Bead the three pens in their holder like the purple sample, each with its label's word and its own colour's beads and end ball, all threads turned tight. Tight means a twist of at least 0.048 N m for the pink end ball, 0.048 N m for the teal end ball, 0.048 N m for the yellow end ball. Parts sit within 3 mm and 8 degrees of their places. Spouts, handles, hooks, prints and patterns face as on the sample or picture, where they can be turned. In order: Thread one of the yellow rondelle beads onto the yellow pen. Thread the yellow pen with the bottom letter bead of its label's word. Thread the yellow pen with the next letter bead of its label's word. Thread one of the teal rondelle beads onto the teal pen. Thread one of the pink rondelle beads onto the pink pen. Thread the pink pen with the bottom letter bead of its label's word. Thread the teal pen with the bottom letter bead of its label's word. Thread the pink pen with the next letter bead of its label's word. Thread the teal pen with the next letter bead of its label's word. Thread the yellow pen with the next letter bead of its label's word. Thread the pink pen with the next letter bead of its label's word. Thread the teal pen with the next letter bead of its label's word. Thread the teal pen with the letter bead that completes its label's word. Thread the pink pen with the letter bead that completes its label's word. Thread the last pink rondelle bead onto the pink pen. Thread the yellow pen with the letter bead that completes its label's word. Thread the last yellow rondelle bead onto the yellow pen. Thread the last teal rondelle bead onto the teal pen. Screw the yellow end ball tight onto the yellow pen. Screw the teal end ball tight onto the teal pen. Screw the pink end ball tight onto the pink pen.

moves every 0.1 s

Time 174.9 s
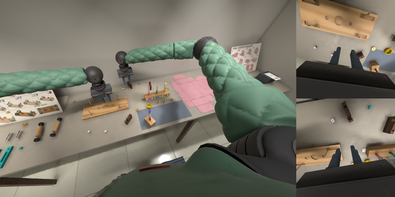C550 R456639410500600500592500539031e577557383 L430634354500600501595500530031e328552283 E483549

R447505488500497500500 L452504475
R448503489500498500500 L453503477e478501455
R448504488500498501500 L453504476
R448504489501498501500 L453504475
R448504489501498500500 L453504475
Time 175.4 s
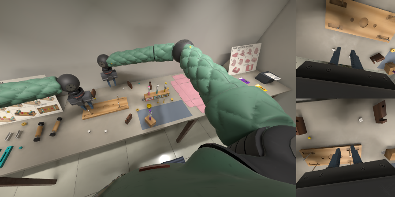C550 R426642404500600500590500543031e549561384 L403637341501600500596499529031e315553254 E483549

R448504488500497500500 L454503476e487500453
R449505488500497501500 L454503476e490499454
R448506488 L453503476e492502453
R451508489501498501500 L454504476e495503457
R453516490501497500500 L453503476e496502455
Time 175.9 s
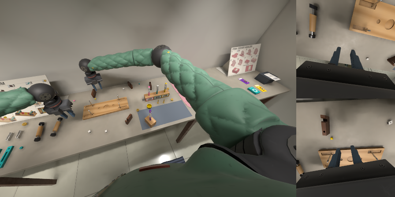C550 R397647398500600500588500547031e521566378 L377640329501600500596499529031e310554226 E483549

R459526491500497500500 L453503476e498502457
R470537493500497501500 L452503476
R483541496501497501500 L453503476
R494535498 L455503476
R500524499500498501500 L454503476
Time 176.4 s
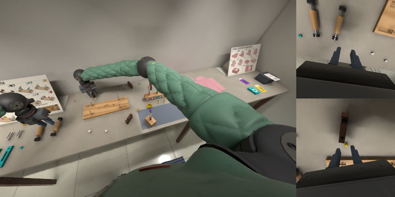C550 R383666395501600500586500552031e504578370 L351643316501600500596499529031e311555200 E483549

R502511500 L453503476
R502502499501500500500 L454504476
L452504475
R501498499500500500500 L452504476
R501499500 L453505476
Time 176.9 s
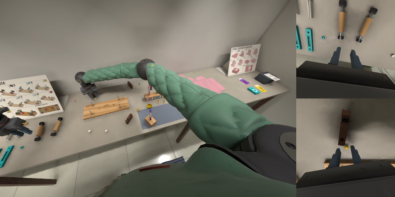C550 R383669396500600500585500553031e503580370 L324646303501600500596499530031e314555181 E483549

L454507477
L457516478
L463526480
L474535486
L484540491
